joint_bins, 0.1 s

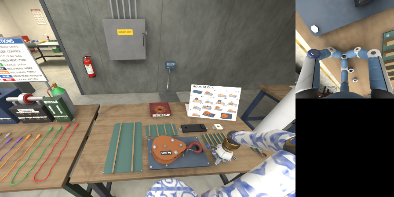R joints 76 45 36 112 -43 37 35, 356 -313 -11, 1 0 -100, 69 -72 1, 12, tips 0 -15 131, 12 6 132, -12 6 132. Torso joints 576. Base. Camera 27 150 743, 80 0 -60, -1 -100 0

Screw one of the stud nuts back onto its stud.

129 127 129 128 129 129 126 0 128 128 128 128 128 128 128 128 128 128 128 128 128
